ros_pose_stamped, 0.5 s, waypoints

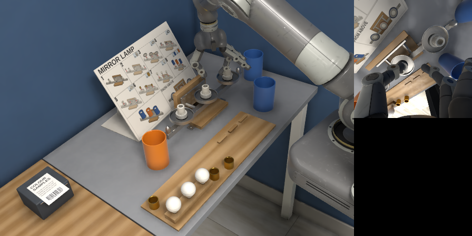R 653 -78 166, -2 -3 -100, -55 -83 3, 42, tips 0 -34 175, 30 124 158, 0 31 178, -30 124 158. Base. Camera -240 796 948, 62 -48 -62, -66 -74 -9
pose: {position: {x: 0.6535, y: -0.0779, z: 0.1662}, orientation: {x: 0.957, y: -0.289, z: -0.003, w: 0.015}}
gripper: {position: 0.0421}
thumb: {thumb_x: 0.0000, thumb_y: -0.0340, thumb_z: 0.1754}
index: {index_x: 0.0303, index_y: 0.1240, index_z: 0.1576}
middle: {middle_x: 0.0000, middle_y: 0.0315, middle_z: 0.1776}
ring: {ring_x: -0.0303, ring_y: 0.1239, ring_z: 0.1576}
base: {forward: 0.0000, left: 0.0000, turn_left: 0.000}

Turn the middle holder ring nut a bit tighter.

pose: {position: {x: 0.6474, y: -0.0321, z: 0.1346}, orientation: {x: 0.960, y: -0.281, z: -0.003, w: 0.016}}
gripper: {position: 0.0424}
thumb: {thumb_x: 0.0000, thumb_y: -0.0346, thumb_z: 0.1754}
index: {index_x: 0.0303, index_y: 0.1245, index_z: 0.1575}
middle: {middle_x: 0.0000, middle_y: 0.0316, middle_z: 0.1776}
ring: {ring_x: -0.0303, ring_y: 0.1245, ring_z: 0.1570}
base: {forward: -0.0001, left: 0.0000, turn_left: 0.000}
